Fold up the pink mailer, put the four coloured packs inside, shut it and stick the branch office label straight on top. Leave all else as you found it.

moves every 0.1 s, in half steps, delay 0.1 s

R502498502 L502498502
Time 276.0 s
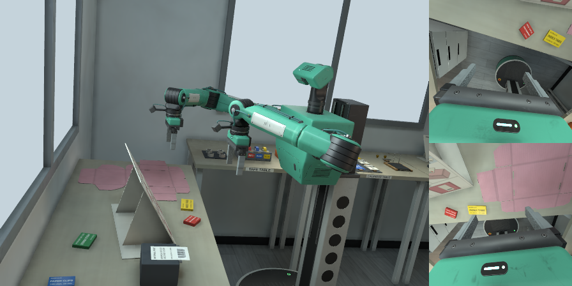C515 R460629693500600500475500597110e499586778 L525620605501600500475500597110e599579549

B502496500
B507487501
B514475503
B520463504
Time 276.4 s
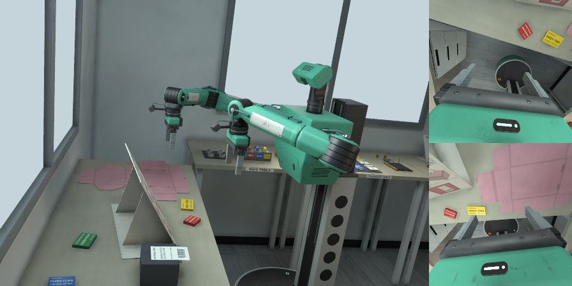C515 R458628695499600500475500597110e497586780 L524620607500600501475500597110e597579551

B524454505
B527448506
B529446506
B528448505
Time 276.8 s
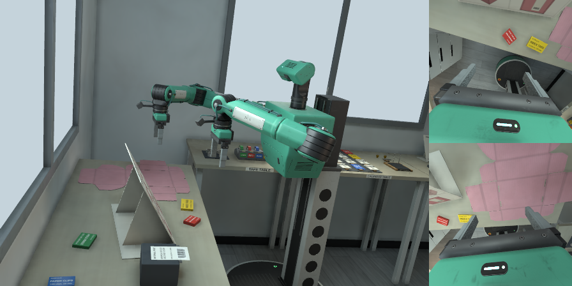C515 R442629710500600500474500597110e482586794 L509620623501600500474500596110e585579567

B525454504
B520463504
B514473503
B507485501
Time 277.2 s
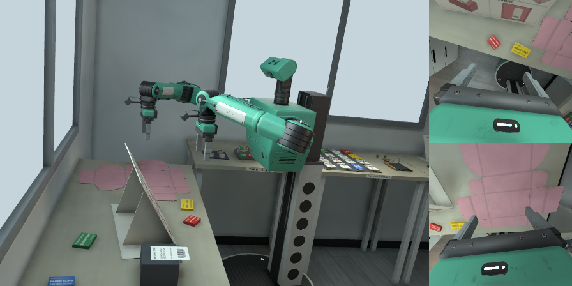C515 R427629724500600499472501596110e465586808 L495620637501600500472500596110e572579583

hold
hold
hold
hold
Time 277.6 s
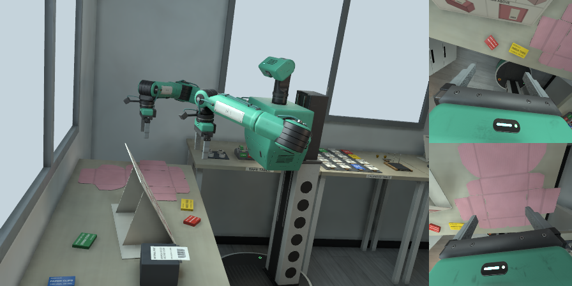C515 R427628725500600500472500596110e462586811 L495620639501600500472500596110e569579586

hold
hold
hold
hold
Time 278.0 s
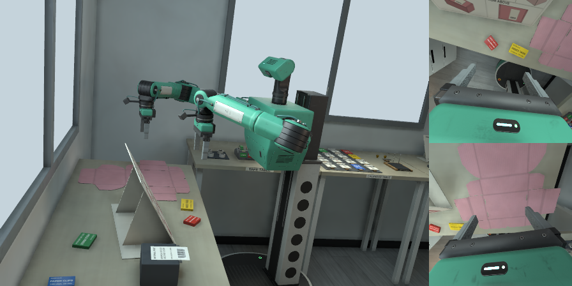C515 R426629725500600500472500596110e462586811 L494620639501600500472500596110e569579586

hold
hold
R497508516500500500493 L485510516498500500492
R494518533500502500479 L464524528496502499478
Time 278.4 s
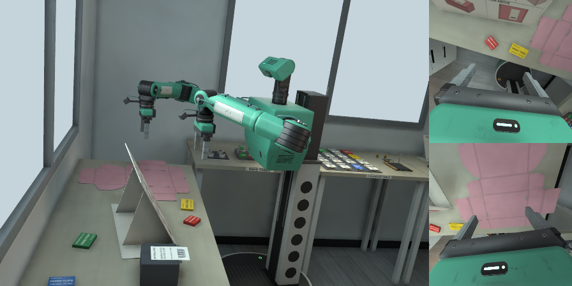C515 R426629725500600500472500596110e462586811 L494620639501600500472500596107e569579586

R488530553 L444538541494502499500
R484540566500502500485 L432548551494502499486
R481544570500502500500 L427550556492502499500
R483542572500502500485 L427550556492502499485e406500550
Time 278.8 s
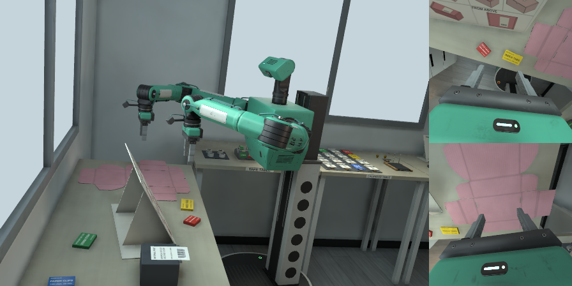C515 R423636737500600500474500596074e463589820 L481630648502600496474505596074e555579591

R485542572500502500500 L427552554494502501500e411504553
R483544572500504500485 L427552554494504501486
R483544570 L428552552494504499500
R483544572500502500485 L428552552494502499486
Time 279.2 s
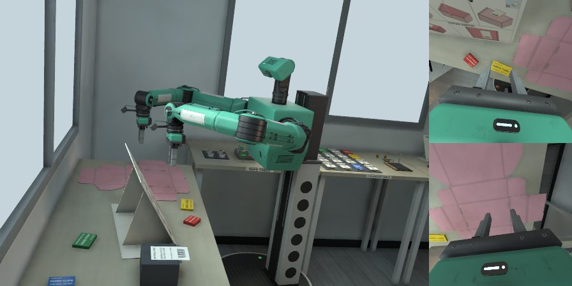C515 R419646752500600500476500597044e465595832 L465641659503599490476510597045e536580602

R483544570500502500500 L428550552492502501500
R483544572500504500485 L427550554492502501485e423522579
R483542570 L427552554494502501500e428526582
R483544570500502500486 L426552551494504501491e434530585
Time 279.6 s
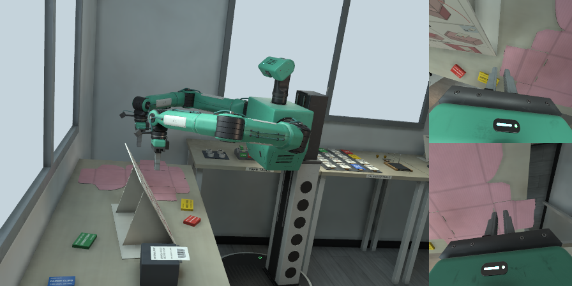C515 R414656767500600500478500598014e469600842 L448653670504599485478516596016e519584617

R485548562 L430554548494504501500
R488552555502502500500 L437558543494502501495
R494558533 L456568531
R499558514500502502500 L477570514498500500500
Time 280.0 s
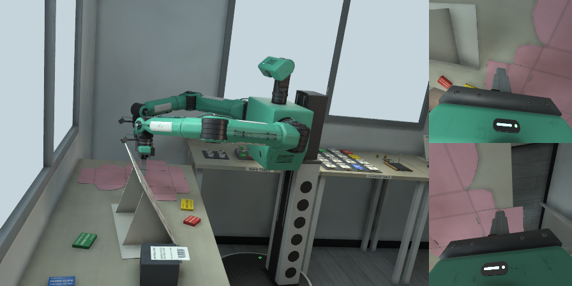C515 R411668780500600500479500598000e473604849 L433666681505598480480521596000e506592635

R502542500 L494554501
R502520498 L500528498
R504508499 L502510498
hold
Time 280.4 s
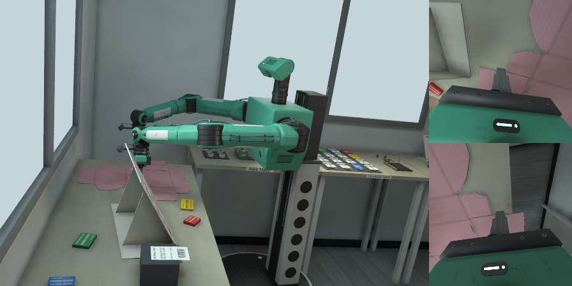C515 R410676781500600500480500598000e474608850 L431676682505598479480521596000e503599640

R502500498
hold
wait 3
L504498499
R504494499 L505496497
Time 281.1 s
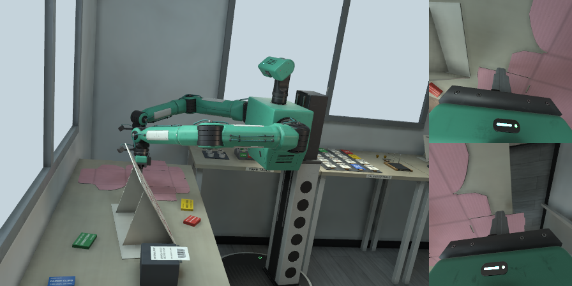C515 R411677781500600500480500598000e474609850 L431676682505598479480521596000e503600640

L505496497
hold
hold
R502498498
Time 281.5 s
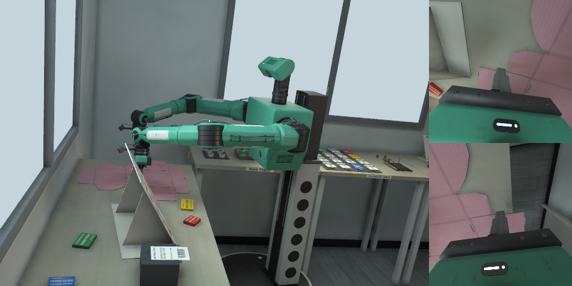C515 R411676781500600499480500598000e474608850 L432676682505598479480521596000e503599640

L504500499
R501510496e494500489 L504514499e499504508
R499526492 L505530497
R499534492 L503538496
R501536492 L503540496
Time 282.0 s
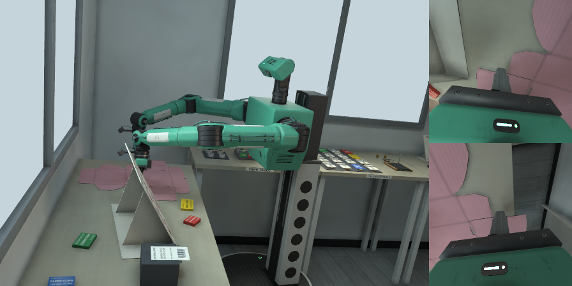C515 R411680780500600500480500598000e473609849 L432680681505598479480521596000e503600640

R501528496 L504534499
R502522498 L504526499
R502512498 L502514498
hold
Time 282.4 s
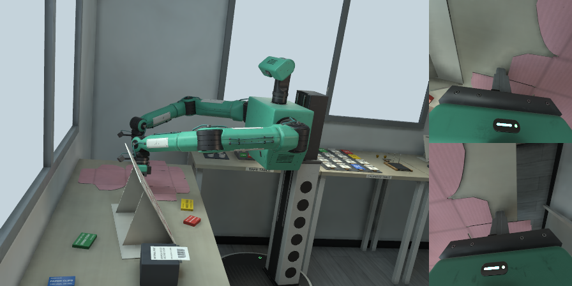C515 R410685780499600499480500598000e472611847 L432686681504598480480521596000e502605641

L502510498500500500500
hold
hold
R515506495 L509506506
R528500493 L516502515
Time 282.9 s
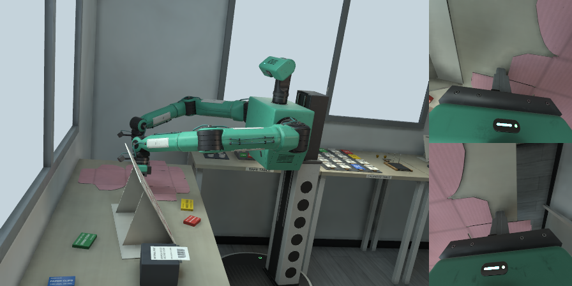C515 R410685780500600500480500598000e472611847 L432686681504598480480521596000e502605641

R543500500500500498500 L530502524506502501500
R552500514500502498500 L541500530512504502500
R555500524 L546502529514504501500e513498474
R550500525500502500500 L542502526514504501500e510500477
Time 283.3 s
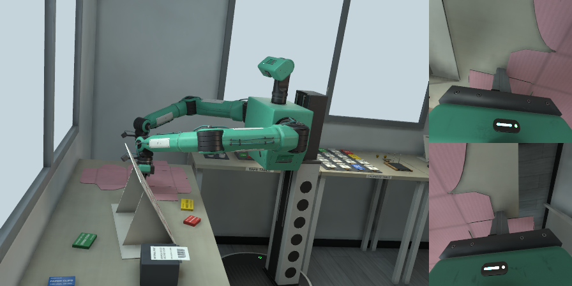C515 R417685780500600500481500598000e475611852 L436686685503598483481518597000e504604637

R548500525500504498500 L540502524514502501500
R549500523500504498500 L538502523514502503500
R549498523e523492531 L538500523514504503500
R548498525500504500500e523494529 L537500521512504500500
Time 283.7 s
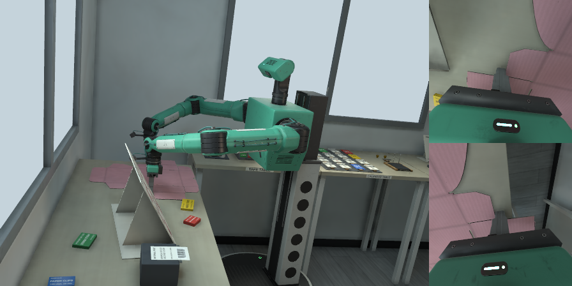C515 R428685786500600499483500599000e482610862 L445686691500600494483506598000e508604630

R535498519e517498519 L526500515510502500500
R519498508e507500507 L515500507
R510498502e500502500 L508500501502500500500
Re496498497
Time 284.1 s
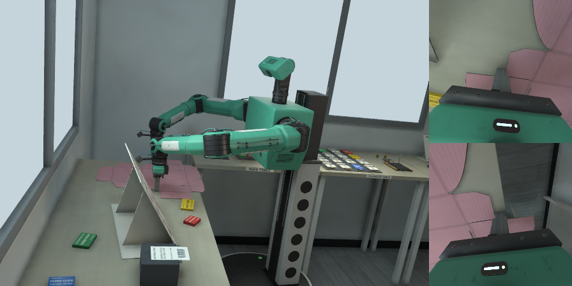C515 R434685790499600499485501599000e485610866 L450686694500600499484501599000e509605627

hold
hold
hold
R493498503 L497500491
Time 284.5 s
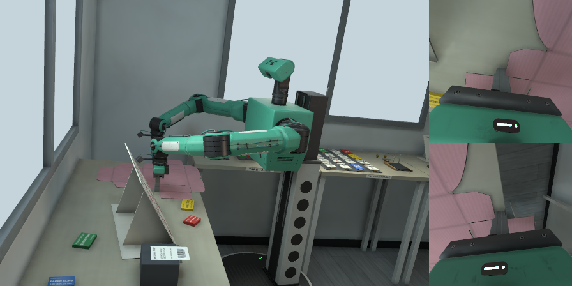C515 R434685790500600499485501599000e485609866 L450686694500600500484500599000e509605627

R486498508 L491498484
R487498502 L490498486
R493498495 L494500499
R498498487 L496500509
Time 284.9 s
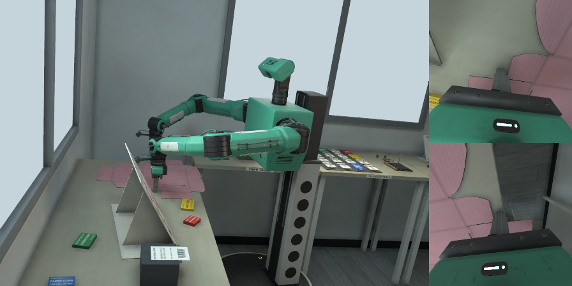C515 R432685791500600499485501599000e485609866 L448686692500600500484500599000e510605627

R503498484 L497500514
R505498485 L499500514
R504498489 L502500513
R504498491
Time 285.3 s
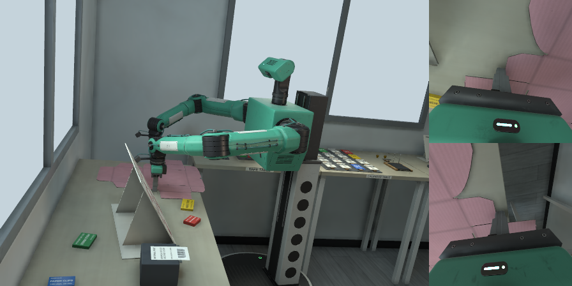C515 R432685788500600500485500599000e483609864 L448686694500600499484501599000e509606629

hold
hold
R504496491 L503496509
R504492489 L503494509
R504486487498498500500 L503488509
